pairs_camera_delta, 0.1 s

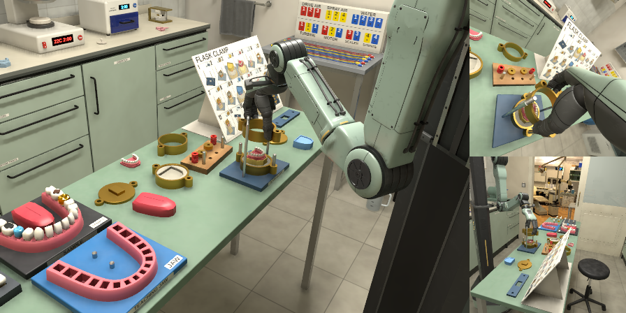R 70 -86 1184, 4 86 50, -36 -46 81, 86, tips 20 5 149, 31 110 150, 8 110 150, -13 52 67. Base. Camera 1489, 6 -88 -48

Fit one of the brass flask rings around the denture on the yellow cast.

position x=-2 y=+23 z=+12 rotation rx=+0.4 ry=-0.2 rz=+0.0 grip=-15 thumb thumb_x=+1 thumb_y=+35 thumb_z=-3 index index_x=-1 index_y=-17 index_z=+0 middle middle_x=+0 middle_y=-18 middle_z=-2 ring ring_x=+0 ring_y=+0 ring_z=+0 | base forward=+0 left=+0 turn_left=+0.0
